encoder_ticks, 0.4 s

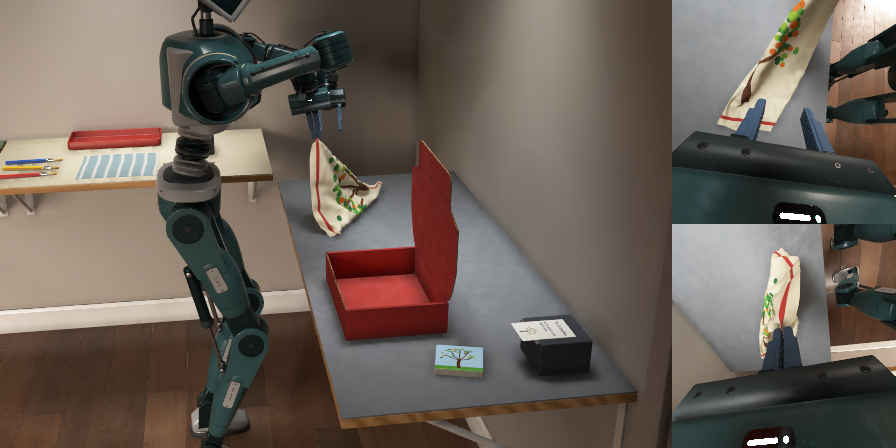R joints 112 20 -104 129 -89 73 19, 317 -26 271, 19 4 -98, -98 4 -19, 3. L joints 61 74 -71 113 112 -63 -65, 390 224 213, 0 -61 -79, -100 5 -5, 50. Torso joints 458. Base. Camera 35 -2467 996, 13 92 -38, 99 -14 -1
3322,2281,863,3513,1037,2881,2267,3,2741,2890,1239,3337,3320,1334,1310,50,458,0,0,2048

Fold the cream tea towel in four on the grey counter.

3421,2337,939,3546,1117,2928,2621,0,2650,3003,1256,3494,3494,1497,1240,50,459,0,0,2048
